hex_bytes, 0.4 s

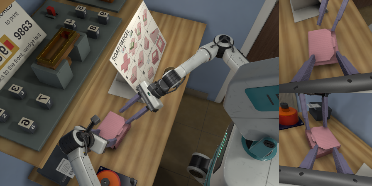R -67 918 478, -74 58 -34, -47 -8 88, 50. L -145 915 379, 26 87 43, 87 -2 -50, 71. Base. Camera 980, -1 84 55, 100 1 0

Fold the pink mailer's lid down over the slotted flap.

8467F08368835B46649B97E57FA82C71181377A71B800800800
